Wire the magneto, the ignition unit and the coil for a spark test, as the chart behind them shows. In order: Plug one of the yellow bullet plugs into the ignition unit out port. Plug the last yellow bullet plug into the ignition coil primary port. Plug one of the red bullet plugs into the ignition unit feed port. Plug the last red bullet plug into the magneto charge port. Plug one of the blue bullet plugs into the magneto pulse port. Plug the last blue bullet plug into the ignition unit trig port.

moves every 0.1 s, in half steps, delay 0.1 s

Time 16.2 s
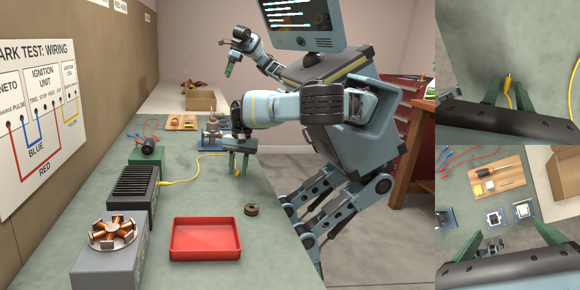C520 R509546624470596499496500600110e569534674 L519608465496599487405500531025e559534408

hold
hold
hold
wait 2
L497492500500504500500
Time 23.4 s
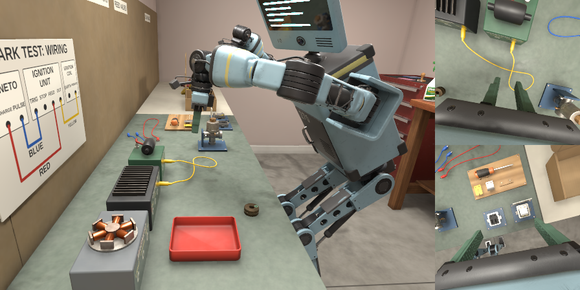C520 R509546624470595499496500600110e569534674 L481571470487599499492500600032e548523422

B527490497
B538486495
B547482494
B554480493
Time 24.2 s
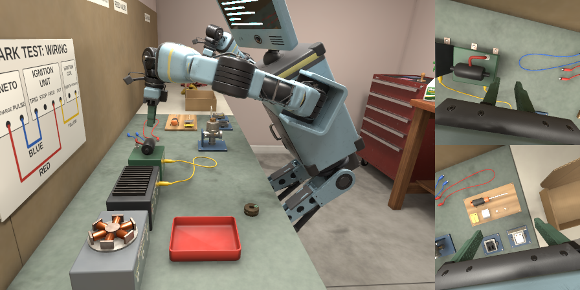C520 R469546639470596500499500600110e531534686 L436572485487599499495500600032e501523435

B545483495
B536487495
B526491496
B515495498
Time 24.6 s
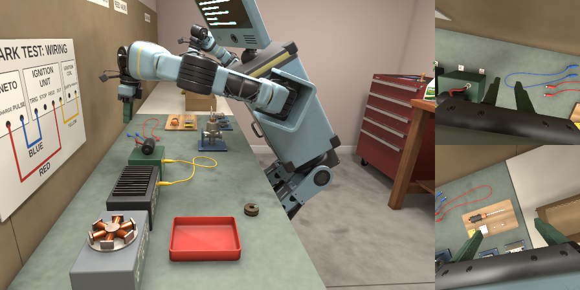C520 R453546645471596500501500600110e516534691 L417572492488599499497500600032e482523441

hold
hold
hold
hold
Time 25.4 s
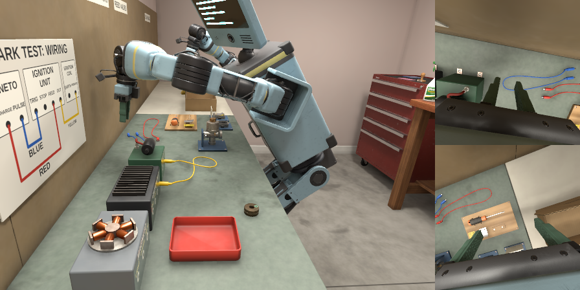C520 R453546645470596500501500600110e515534692 L416572493487599500497500600032e481523441

L503504514498488499500
L507510526498480499500
L509512537496468499500
L512516547496458499500
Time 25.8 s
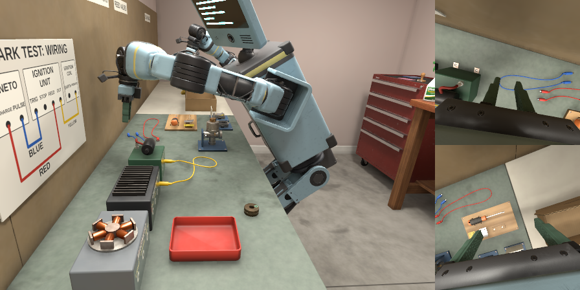C520 R453546645470596500501500600110e515534692 L418574498488599496481502598032e479523445

L514518555497452498500
L515520558496450495500e474494554
L515520560496448495500e475490560
L515520560495448497500
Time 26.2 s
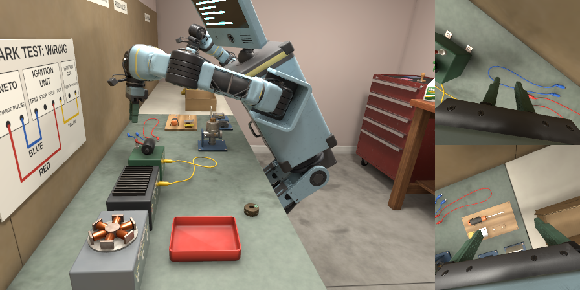C520 R452546645470596500501500600110e515534692 L421578510494599489446506584032e473521456

L516520559496448495500
L516522559498448496500
L518520560498448496500
L518520560499450494500
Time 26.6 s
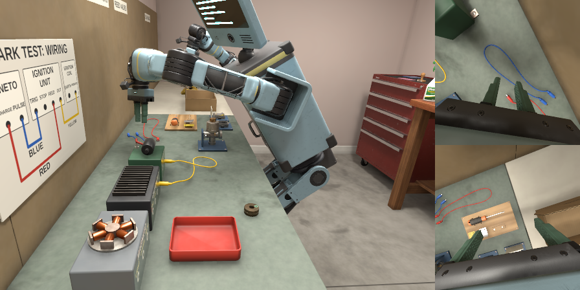C520 R452546645470596500501500600110e515534692 L425582523502599485418510556032e469523469

L517520561499448494500e488508554
L517522561499448494500e490508556
L516522559501448496500e491514547
L516528552502448494500e492518538
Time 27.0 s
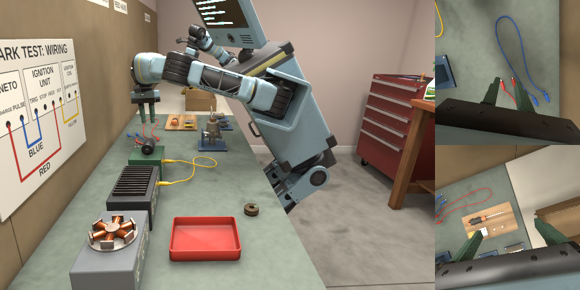C520 R453546645470596500501500600110e515534692 L429587537512598487403515520032e467525481

L516530544502450494500
L514532533501456496500
L510530521502464497500
L508524510501476498500
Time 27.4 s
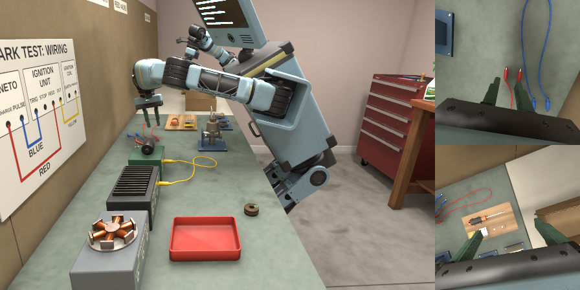C520 R452546645470596500501500600110e515534692 L432594544519598494403518486032e465530485

L505516503501486498500
L502508501
L500502500500498500500
hold
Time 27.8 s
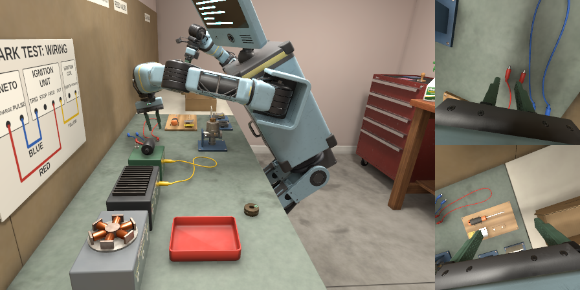C520 R452546645470596500501500600110e515534692 L433596545521598495404519480032e465531484

hold
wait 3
L503500499
hold
hold
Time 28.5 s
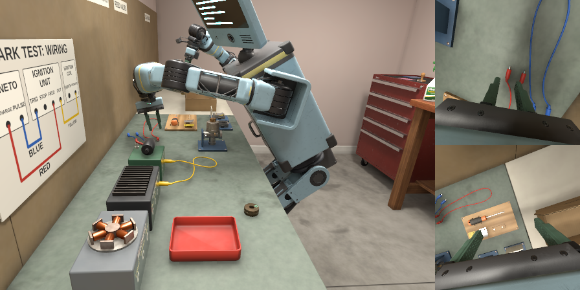C520 R453546645470596500501500600110e515534692 L433596545520598495404519480032e465531484

hold
L501510498
L504524498
L508540496
L511550495e498518492
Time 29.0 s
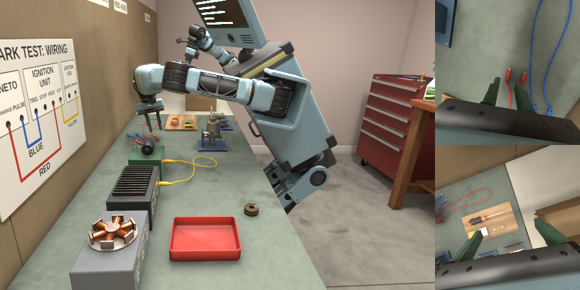C520 R453546645470596500501500600110e515534692 L434600544520598495404519480032e465533483

L509544497
L506528499
L503514499
hold
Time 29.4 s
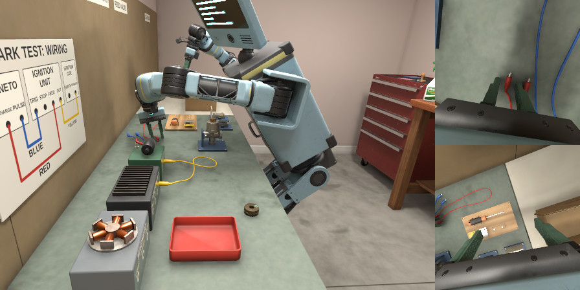C520 R453546645470596500501500600110e515534692 L435607544520598495404519480031e465536483

L503506499501500498469
hold
hold
hold
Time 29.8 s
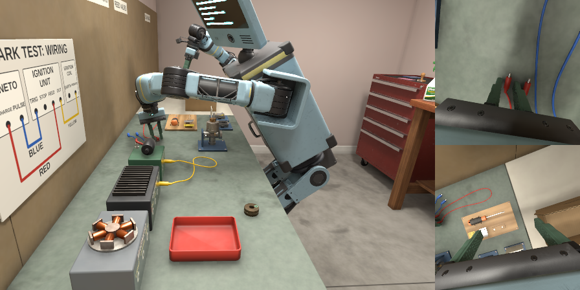C520 R452546645470596500501500600110e515534692 L435608543520598496404519480011e465536482

L502502501500500500500
hold
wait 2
L499492502500502500500
L496476499500506500500
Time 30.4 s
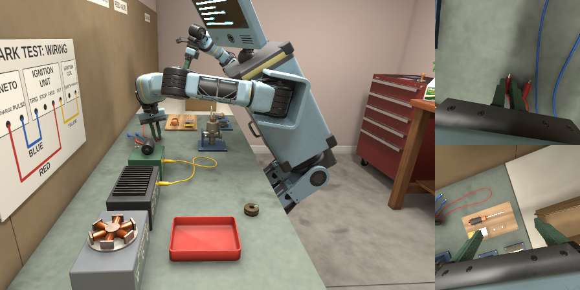C520 R453546645470596500501500600110e515534692 L436608543520598496404519480010e465536482

L496452495499514502500
L502434487499522502500
L520426466499530504500e515446459
L542434444499538504500e521446432
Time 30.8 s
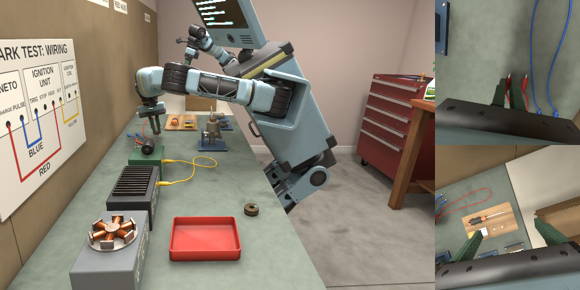C520 R452546645470596500501500600110e515534692 L436597541518598493402518493010e466528478

L559458429499538504500e527460412
L571480422501536503500e531470410
L575492420499534502500
L575494420499534502500
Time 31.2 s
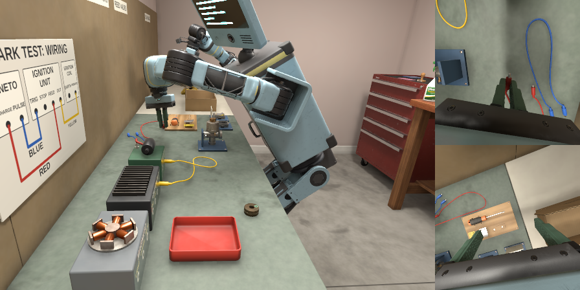C520 R452546645470596500501500600110e515534692 L449588525512599489403514521010e473520458

L570498416501534503500
L564498410501534503500
L554500404501534503500e563502408
L543502399501534503500
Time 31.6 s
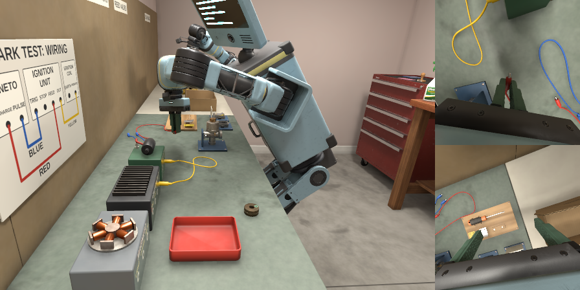C520 R452546645470596500501500600110e515534692 L464588506505599487412511545010e485520438

L533504395501534503500
L526506392501534503500
L521506392501534503500
L519504391502532501500e607538429
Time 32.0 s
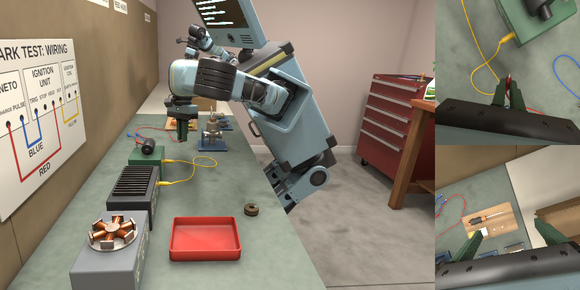C520 R452546645470596500501500600110e515534692 L470589483499599488426508567010e505527417

L517504391502532501500e612538440
L517506391501534503500e618544448
L519506391501534503500
L518506392502534501500
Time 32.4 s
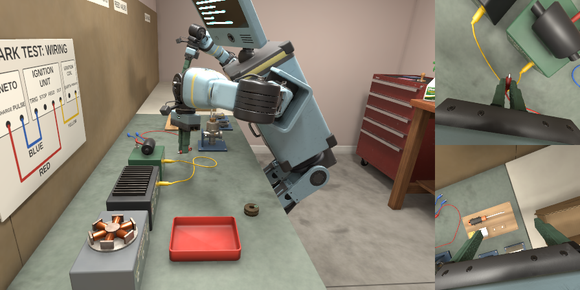C520 R452546645470596500501500600110e515534692 L474590459495599491446505584010e531538405

L518506392502534501500
L518506392502534501500
L514508392502534501500
L506514396502534501500
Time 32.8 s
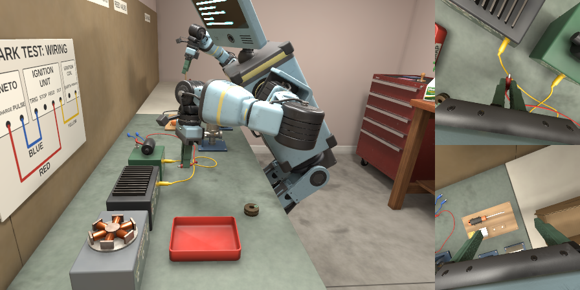C520 R453546645470596500501500600110e515534692 L477591435491599495468502595010e552548403

L491524415502532501500
L479532438502526501500
L473528465500516500500
L477518487500508500500
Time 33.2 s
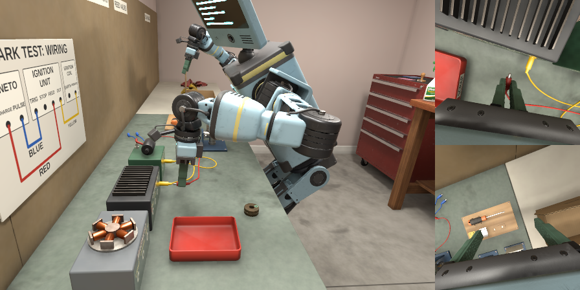C520 R453546645470596500501500600110e515534692 L474597418490599499489500599010e555549403

L488508497500504500500
hold
hold
hold
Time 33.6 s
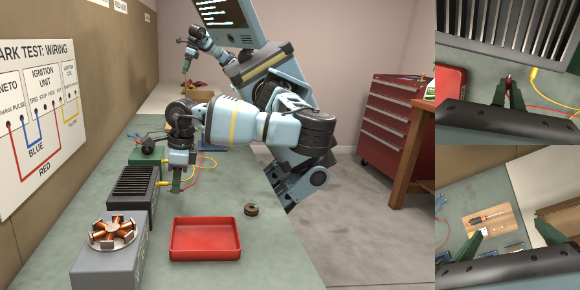C520 R453546645470596500501500600110e515534692 L472598418490599499492500600010e553548403

hold
L490502501
L481504500
L477506499
L474506500
